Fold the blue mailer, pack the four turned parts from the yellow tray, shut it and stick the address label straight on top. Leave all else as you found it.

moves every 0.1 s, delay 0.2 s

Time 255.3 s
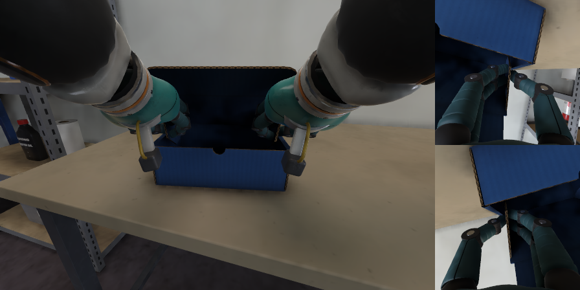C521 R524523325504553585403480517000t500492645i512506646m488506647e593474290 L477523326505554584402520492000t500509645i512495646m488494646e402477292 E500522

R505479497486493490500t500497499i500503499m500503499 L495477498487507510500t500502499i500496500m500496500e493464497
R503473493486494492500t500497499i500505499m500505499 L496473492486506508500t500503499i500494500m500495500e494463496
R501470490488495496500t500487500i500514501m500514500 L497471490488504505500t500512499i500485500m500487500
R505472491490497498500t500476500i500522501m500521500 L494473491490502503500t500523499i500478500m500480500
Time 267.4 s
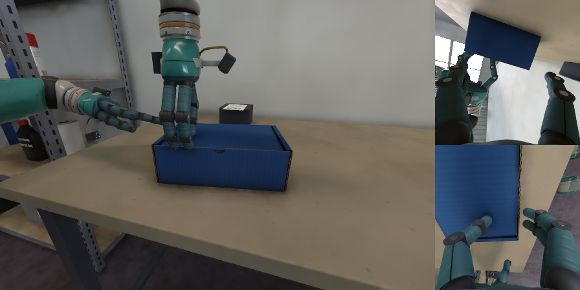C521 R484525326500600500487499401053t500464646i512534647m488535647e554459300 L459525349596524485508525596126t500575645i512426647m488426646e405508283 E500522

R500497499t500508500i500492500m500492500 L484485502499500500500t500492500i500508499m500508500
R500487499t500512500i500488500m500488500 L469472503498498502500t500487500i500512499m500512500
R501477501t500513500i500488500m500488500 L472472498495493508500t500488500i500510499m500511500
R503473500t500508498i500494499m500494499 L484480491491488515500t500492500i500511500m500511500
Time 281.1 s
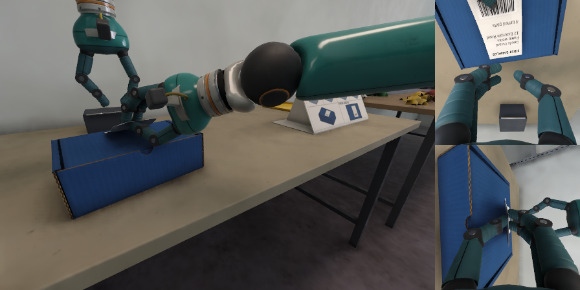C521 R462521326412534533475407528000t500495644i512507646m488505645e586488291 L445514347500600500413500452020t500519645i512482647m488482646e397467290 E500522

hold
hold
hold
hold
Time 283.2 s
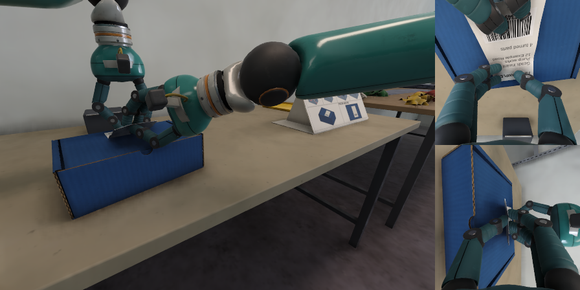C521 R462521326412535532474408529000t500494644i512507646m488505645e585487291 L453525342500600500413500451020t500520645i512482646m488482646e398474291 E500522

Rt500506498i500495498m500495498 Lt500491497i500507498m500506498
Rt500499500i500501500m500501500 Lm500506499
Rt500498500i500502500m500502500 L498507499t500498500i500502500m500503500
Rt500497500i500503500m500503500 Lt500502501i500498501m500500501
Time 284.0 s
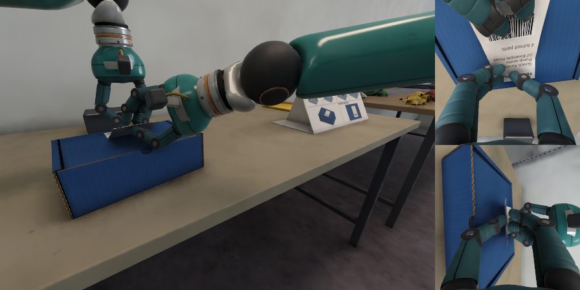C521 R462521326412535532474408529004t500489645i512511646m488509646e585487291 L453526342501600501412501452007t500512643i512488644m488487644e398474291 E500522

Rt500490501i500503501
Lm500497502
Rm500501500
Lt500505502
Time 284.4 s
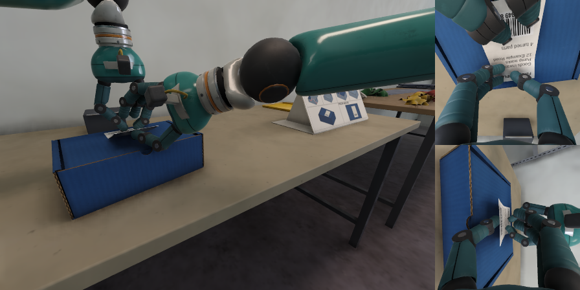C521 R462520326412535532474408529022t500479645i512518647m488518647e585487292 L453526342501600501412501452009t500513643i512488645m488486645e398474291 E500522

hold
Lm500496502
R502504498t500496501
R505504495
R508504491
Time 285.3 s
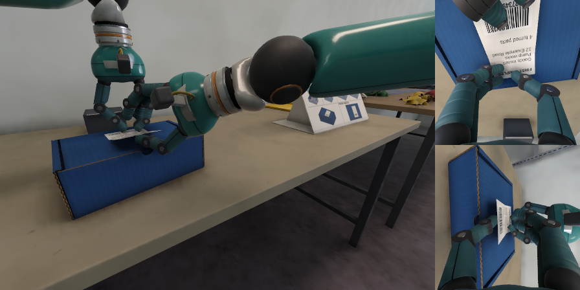C521 R465521323413536533473408529026t500475647i512519647m488519647e588487290 L453526341501600500412501452012t500515644i512486645m488486645e398474291 E500522

R529489499t500503499 L508504489
R530488504t500503500 L513503484e500499500
R530489505 L516503481
R530489504t500502500 L517504481
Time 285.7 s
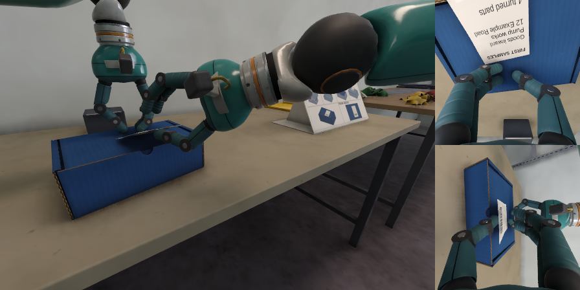C521 R476516318412535533474408529024t500478646i512519647m488519647e599485285 L455526339500600500413500451016t500517644i512483646m488485646e398474290 E500522

R530488504 L517504481
R531489505 L516504482
R528490505 L513504484
R517493503 L506504487
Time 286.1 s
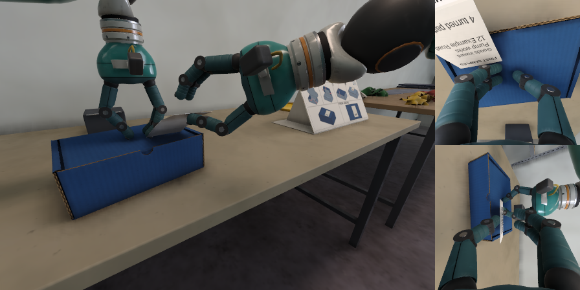C521 R490511320412535533474408529022t500480646i512519647m488519647e609473279 L462526331500600500413500451017t500518645i512483646m488484646e398474291 E500522

Rt500501499 L498504490
R500500500 L492504492
L489504493
L486504501t500499500i500502500m500503500
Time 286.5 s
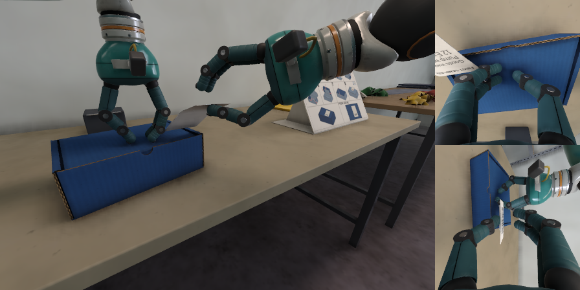C521 R496508321412535532474408529021t500480645i512519647m488519647e614466275 L464526326500600500413500452018t500517645i512482646m488482646e398475290 E500522

L484503511499500501500t500497499m500505499
Rt500500501 L481503518i500503499
Rt500499501 L480502520t500499500i500501500m500501500
L481502520t500501501
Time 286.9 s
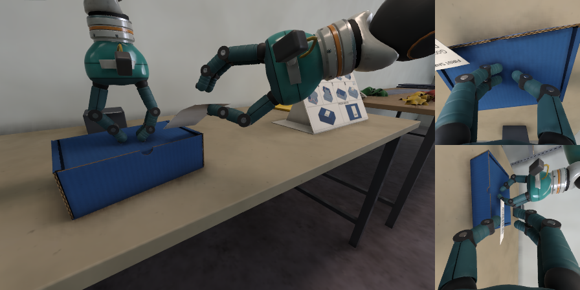C521 R496508321412535532474408529021t500481645i512519647m488519647e614466275 L459526328500600500412500452014t500516644i512484646m488484645e395475289 E500522

L482502518t500502501i500498501m500498501
L486502514t500503501
L489502510
L494495506t500503501m500498501
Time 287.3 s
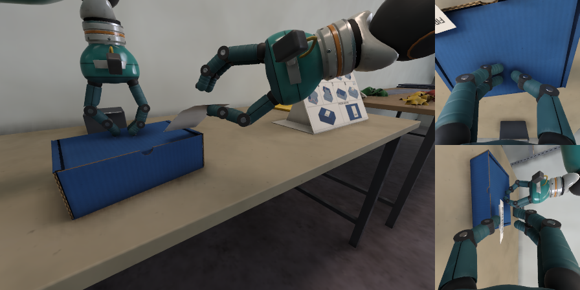C521 R496508321412535532474408529021t500480646i512519647m488519647e614466275 L452526336500600500412500452013t500515644i512485646m488485645e394474288 E500522

L496486502
L498472500t500502501i500498501m500498501
L498461498i500498500e499479500
L496458492t500501500e496477498
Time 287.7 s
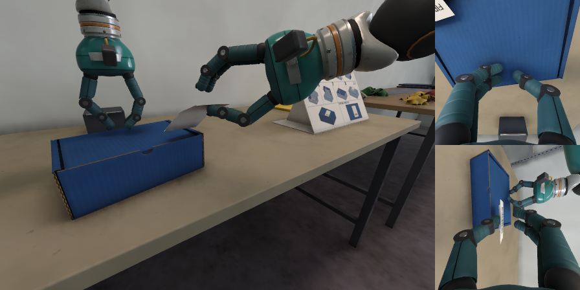C521 R496509321412535532474408529021t500480646i512519647m488519647e614466275 L450522338500600500412500452017t500518645i512483646m488483646e394472288 E500522

L496462487e493481495
L497477491
hold
hold
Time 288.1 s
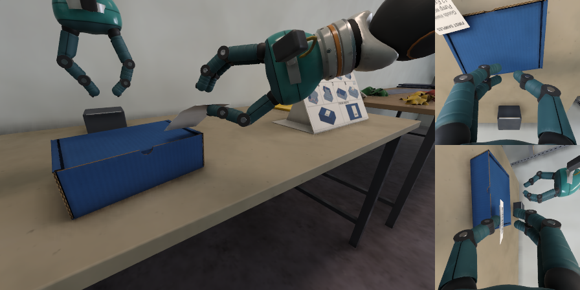C521 R496508321412535532474408529021t500480646i512519647m488519647e614466275 L448505334500600501412500452020t500519645i512482646m488482647e392464287 E500522

Rt500499500 L500501500
hold
R499500499
R496496498 L499501504
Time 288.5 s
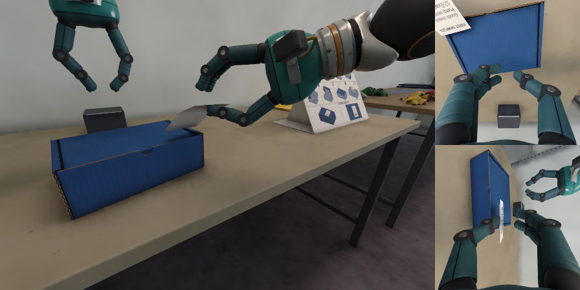C521 R496508321412535532474408529022t500480646i512519647m488519647e614465275 L448504334500600500412500452020t500519645i512482646m488482647e392463287 E500522

R492493496 L497501509
R484492498501500499500 L497501510
R477494501t500501500 L497500510
R473497505501501499500e479507518 L497500510
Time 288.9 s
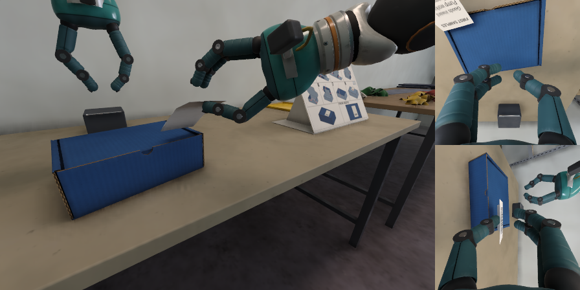C521 R494506320412535533474408529022t500479646i512519647m488519647e613465276 L447504336500600500412500452020t500519645i512482646m488482647e392463287 E500522

R472499506501502499500 L497501510
R472500506501502499500 L497501510
R473501507501501499500 L497500510
R473501507502501498500 L496500510
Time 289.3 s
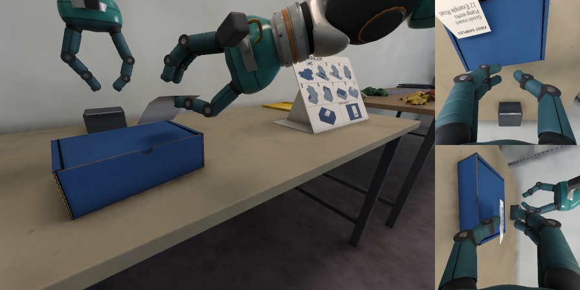C521 R482505322413536534473408528022t500480646i512519647m488519647e605468283 L446505341500600500412500452020t500519645i512482646m488482647e394463289 E500522

R472501507t500500499 L496500510
R472501506501502499500 L497501510
R474501506501502499500 L498501509
R478502505501501499500 L498500505
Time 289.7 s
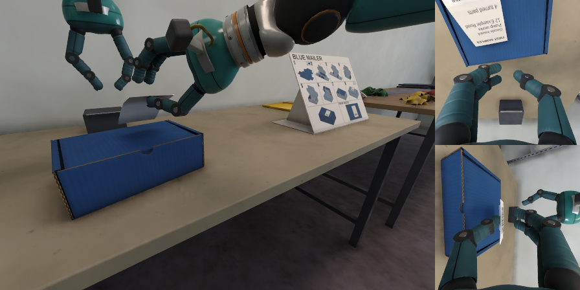C521 R470506325415538536471408527021t500480645i512519647m488519647e594472290 L445504345500600500412500452020t500519645i512482646m488482647e396463290 E500522

R483502504502501499500 L499499502
R489504503t500500501e488502504
R495506502e494501502
R498504501e498502501
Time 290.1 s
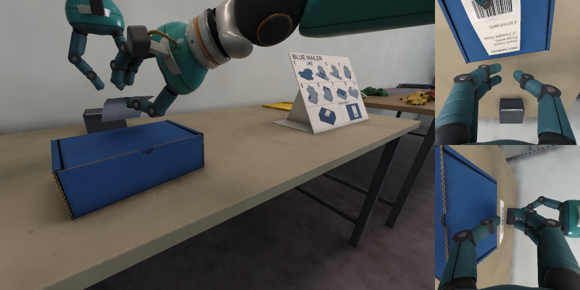C521 R461507327416538538470408526021t500480645i512519647m488519647e585475294 L444505347500600500412500452020t500519645i512482646m488482647e398463291 E500522

Re500502500
hold
L500500500
hold
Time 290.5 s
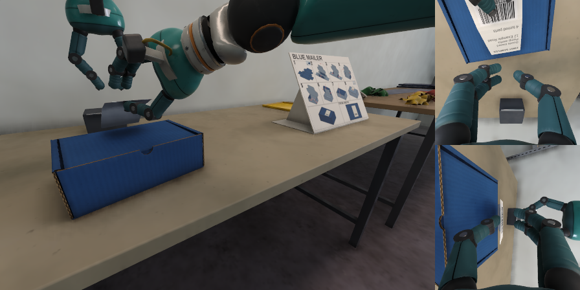C521 R460508328416538539470408526022t500480646i512519647m488519647e583475295 L444504347500600500412500452020t500519645i512482646m488482647e398463291 E500522

hold
hold
hold
Rt500499500
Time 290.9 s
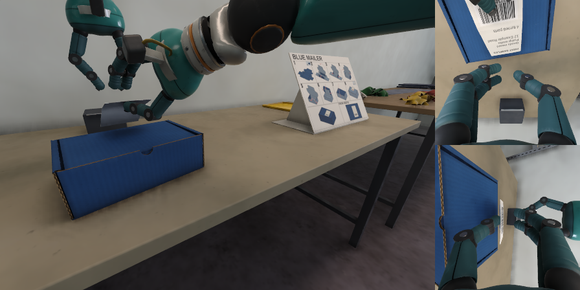C521 R460508327416538539470408526021t500480646i512519647m488519647e583475294 L444505347500600500412500452020t500519645i512482646m488482647e398463290 E500522

R500502500 L500502500499496499500
R501505500 L501505500498490499500
R501507500499500499500 L501507499498486499500
R501506500 L501508499498485499500
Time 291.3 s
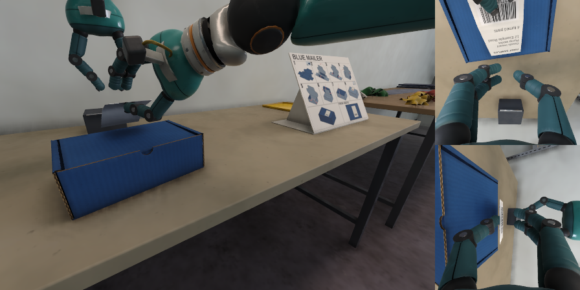C521 R460509327416538539470408526022t500479646i512519647m488519647e583476294 L444505347500600499415500448020t500519645i512482646m488482647e398463291 E500522

R500506498498500498500t500501500 L500508499498485499500
R501509497496500496500 L501508500498484499500
R502509497495500495500 L501507500498484499500
R503510498494500495500 L500507499497485499500
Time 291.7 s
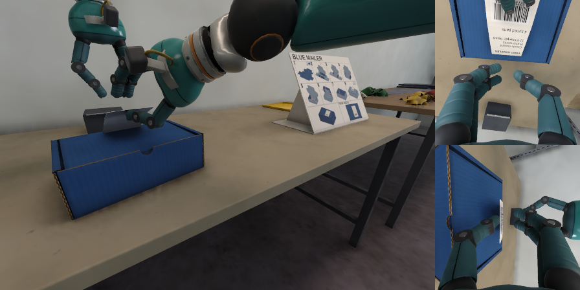C521 R460512327417541538468410528022t500480646i512519647m488519647e583476294 L445509347502600496429499430020t500519645i512482646m488482647e398465291 E500522

R503510498494500495500 L500508499497485499500
R502510498494500495500 L501508500498485499500e499501499
R501508498494500495500 L501508500498485499500
R501506499495500496500 L500507500498485499500
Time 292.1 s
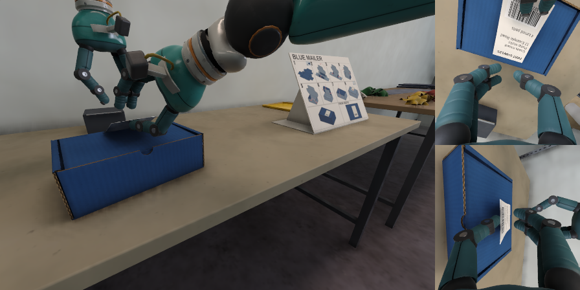C521 R462516326420550534461415536021t500480646i512519647m488519647e581470296 L445512346505600492447496415020t500519645i512482646m488482647e398467291 E500522

R501504500497500497500t500500499 L500506499498488499500
R500502500
hold
hold
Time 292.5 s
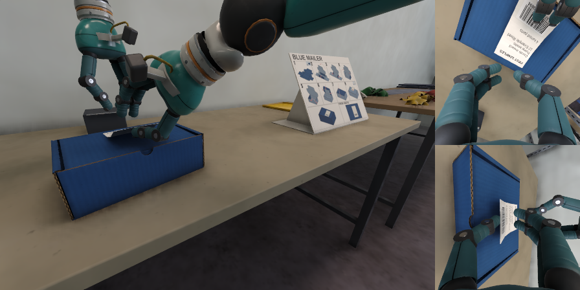C521 R462519325423556531457419541021t500480645i512519647m488519647e578465296 L445515346508599490464494407020t500519645i512482646m488482647e398468291 E500522

hold
Rt500500501 L508508492502493502500
L515516484504486505500
L517521482504486505500
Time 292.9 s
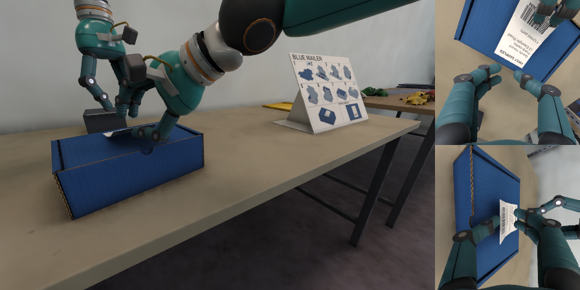C521 R462519325423556531457419541021t500480645i512519647m488519647e578465297 L446515346508599491465494406020t500519645i512482646m488482647e398468291 E500522

L514522484503489504500
L508519490502494502500
Rt500499500 L503513497
L500508500
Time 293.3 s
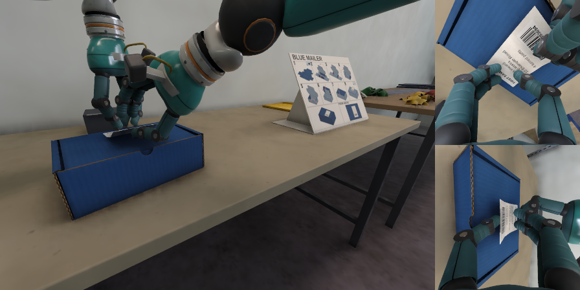C521 R462519325423556531457419541021t500480646i512519647m488519647e578465297 L452524339502600497483497401020t500519645i512482646m488482647e396472289 E500522

L500508500
L500509500499500500500
Rt500501499 L500508499m500498501
Rt500502499 L502508497
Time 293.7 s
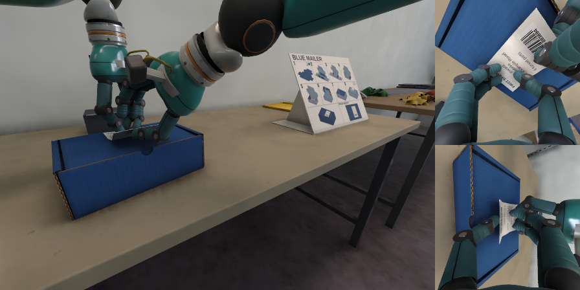C521 R462519326423556531457419541023t500478646i512519647m488519647e578465297 L452526339502600498484499401020t500519645i512482646m488483646e396474289 E500522

L504508494t500500501
L506508492t500499500i500501500m500500501
R501499500t500501500 L507508492t500496499i500504499m500503500
Lt500494498i500506499m500505499
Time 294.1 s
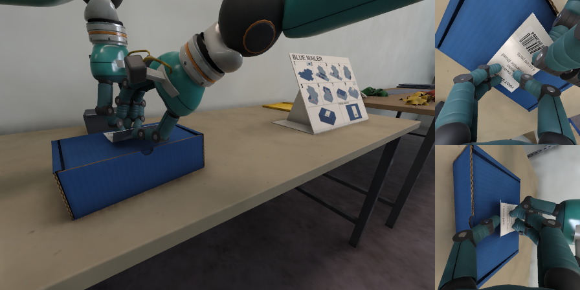C521 R462519325423556531457419541022t500479645i512519647m488519647e578465297 L453526338502600499485499401018t500518645i512482646m488483645e396474289 E500522

Lt500495498i500504499
R501500499 Lt500499500i500501500m500501501
R502500497 Lt500502501i500499501m500499502
R504500496 Lt500503501i500498501m500498502
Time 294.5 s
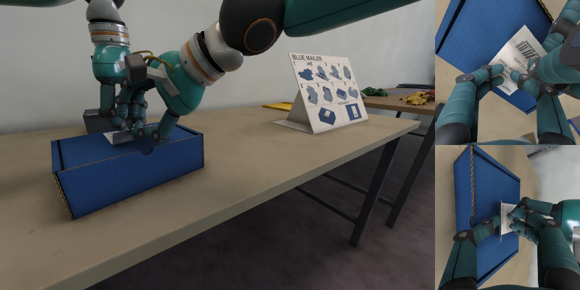C521 R462519325423556531457419541022t500480645i512519647m488519647e578465297 L454526336502600499485499401009t500513643i512486645m488487644e396474289 E500522

R504500496 Lt500504501m500497502
R504499495 Li500497501
R504499496 Lt500503501m500497502
hold
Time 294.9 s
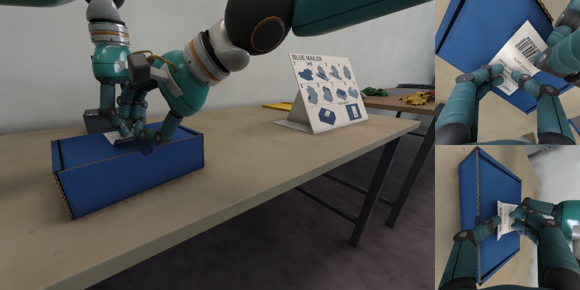C521 R464519323423556531457419541022t500480645i512519647m488519647e580465296 L454526336502600499484499401012t500515644i512486645m488486644e396475289 E500522

Lt500503501m500497502
R500500500
hold
R501500499
R507497495
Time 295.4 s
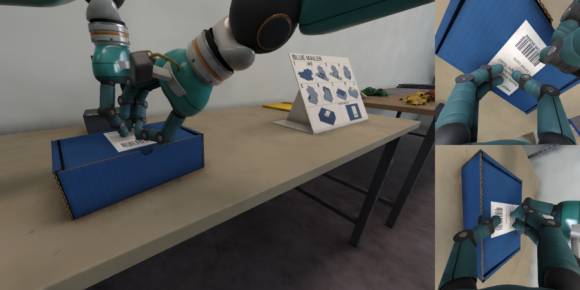C521 R465519322423556531457419541022t500480645i512519647m488519647e581466296 L454526336502600498484499401013t500516644i512486645m488486645e396474289 E500522

R514493491 L500506498499500500500
R525489494 L504506496501500502500
R534487499 L508506494504500504500i500497501m500497502
R538485501 L513506490503501503500
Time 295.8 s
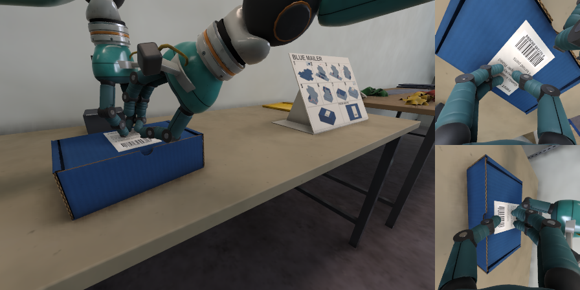C521 R469517319423556531457419541022t500480645i512519647m488519647e585465294 L455526336501600499485499401013t500516644i512485645m488486645e396474289 E500522

R539485501 L516506487
R538485502e527465478 L516506486t500502501i500499501e505501503
R536486502e522463477 L514506485i500500501m500499500
R531487502e517468479 L512506486t500501501
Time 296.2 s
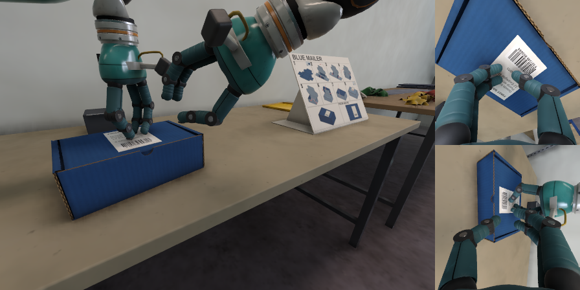C521 R486510320423556531457419541021t500480645i512519647m488519647e599456287 L460526332498600504485503401015t500516644i512483645m488484646e397475290 E500522

R523491501 L510506488
R512495501 L503506489
L496506489t500502501
R500501500 L490506490t500503501
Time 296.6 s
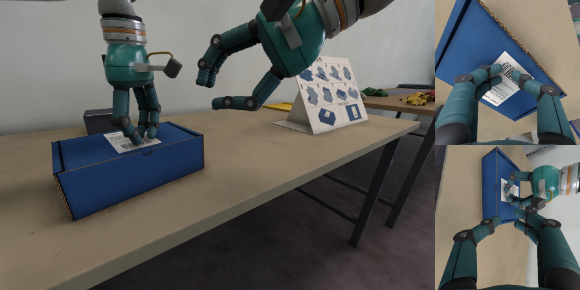C521 R498505320423556531457419540021t500480645i512519647m488519647e606443277 L464527327498600504485503401014t500515644i512483646m488483646e398475290 E500522

L488506492
L485505501
L482505511i500500501
L480505518m500499501
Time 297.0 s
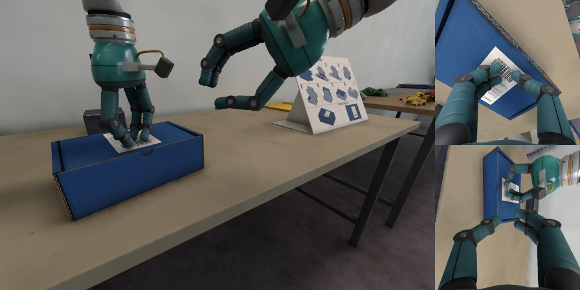C521 R498505320423556531457419540021t500480645i512519647m488519647e606442277 L461527324499600504484503401015t500515644i512483646m488483646e395475289 E500522

L479505520t500502501
L481505519m500499501
L484505516
L487505512
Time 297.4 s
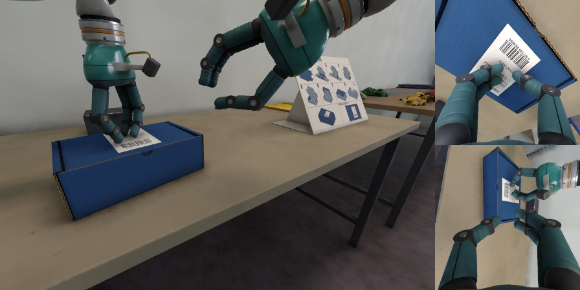C521 R498505320423556531457419540021t500480645i512519647m488519647e606442277 L454526331499600503484502401015t500517644i512485646m488484646e393474287 E500522

L490504509
L494498506
L496488503t500501501
L496473501500504501500
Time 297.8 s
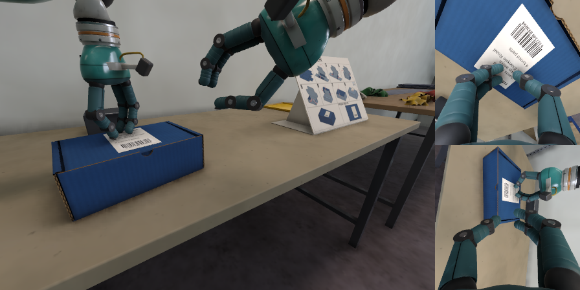C521 R498505320423556531457419541021t500480645i512519647m488519647e606442277 L450526335499600502484502401016t500518645i512485646m488484646e392473287 E500522

L495464500500508500500t500501500i500499500m500499500
L495469501499512500500t500501500i500499500
L494479502498515500500
L495485502498517499500
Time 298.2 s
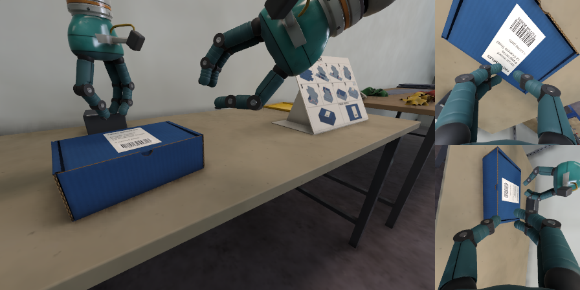C521 R498505320423556531457419540021t500480645i512519647m488519647e606441277 L448515336498600503477502403019t500519645i512483647m488483647e392469287 E500522

L495488501499517499500
L495488500499517500500
L495488501499516500500
L496490502499513500500
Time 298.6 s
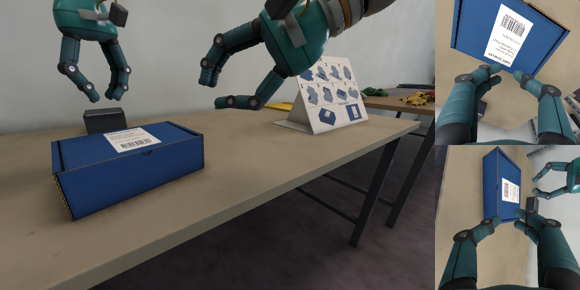C521 R498505320423556531457419541021t500480645i512519647m488519647e606441277 L446508336500600501453501412020t500519645i512482647m488482647e391465286 E500522

L497493501499510500500
L499496500499506500500
hold
hold
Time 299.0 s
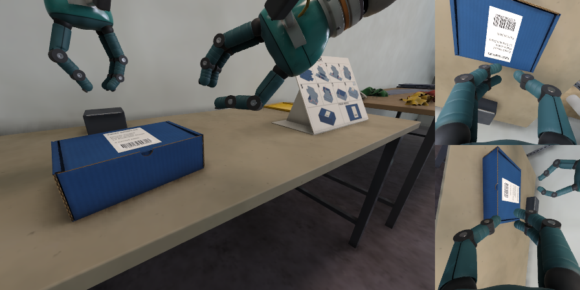C521 R498505320423556531457419541021t500480645i512519647m488519647e606441277 L444504337500600500438500422020t500519645i512482647m488482647e391463286 E500522

hold
R503500502t500492500i500509500m500508500 L497499491t500509500i500491500m500491500e492496494
R506499504t500483500i500517500m500517500 L493497480t500517500i500483500m500483500e484488487
R509497506t500483500i500518500m500518500 L489495471t500518500i500481500m500482500e477485480
R511497507 L487494466i500487500
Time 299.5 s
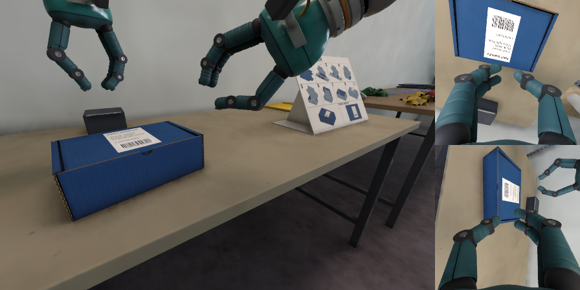C521 R499505320423556531457419541025t500478645i512520647m488520647e606441276 L444504335500600500437500422024t500521645i512481647m488480647e390462285 E500522

R512498508t500495500 L486494463
R512496509m500502500 L487493463m500497500
R512497509e482473496 L487494463
R513498509e491484496 L487493464
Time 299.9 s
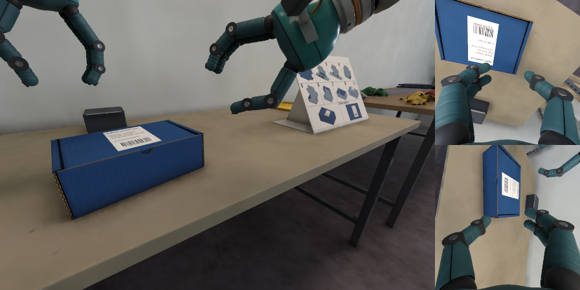C521 R503504323423556531457419540058t500462646i512537647m488537647e601428274 L438500321500600500437500422058t500538645i512463647m488463647e380457276 E500522

R517497511499500500500e495489495 L489494468
R520496512e497491494 L491496473
R513497509e499494496 L495497485
Re499497499 L498499496
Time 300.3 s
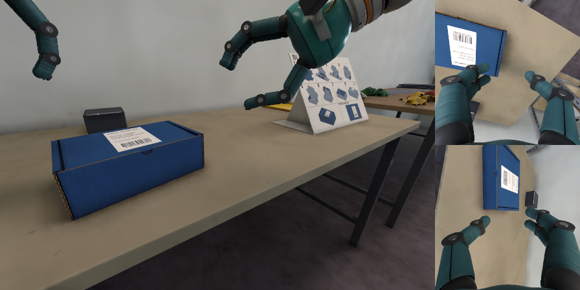C521 R510502327423556531457419540059t500461646i512538647m488538647e596420272 L432498306500600501437500422060t500539645i512462647m488462647e371453265 E500522

hold
R500501500
hold
hold
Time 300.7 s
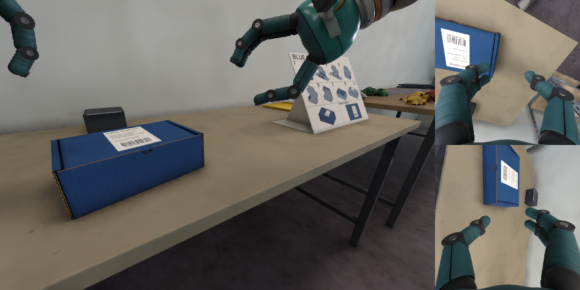C521 R513501330423556530457419541059t500461646i512538647m488538647e596418272 L431497302500600500437500422060t500539645i512462647m488462647e369452261 E500522

hold
L500500500
hold
hold
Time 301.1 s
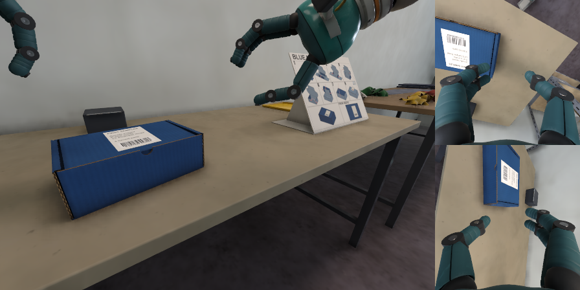C521 R513501330423556530457419541059t500461646i512538647m488538647e596418272 L431497302500600500437500422060t500539645i512462647m488462647e369452261 E500522

hold
hold
hold
hold
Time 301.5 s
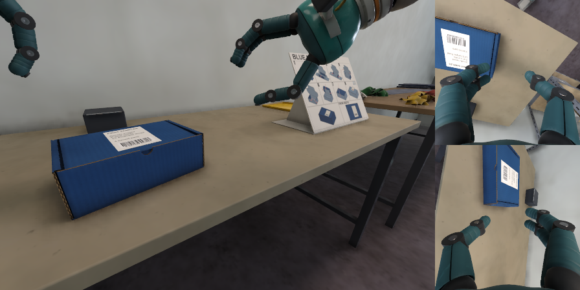C521 R513501330423556530457419541059t500461646i512538647m488538647e596418272 L431497302500600500437500422060t500539645i512462647m488462647e369452261 E500522

done
